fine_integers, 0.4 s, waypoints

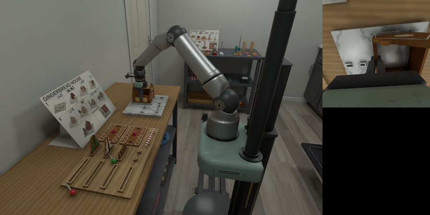R 545 -314 66, 1 0 -100, 3 -100 0, 6. Base. Camera 141 827 620, 20 -86 -47, -98 -22 -2
54495,-31385,6557,-31365,-414,-82,571,0,0,0

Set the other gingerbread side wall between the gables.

54477,-31378,6395,-31518,-425,-107,2271,1,-45,0
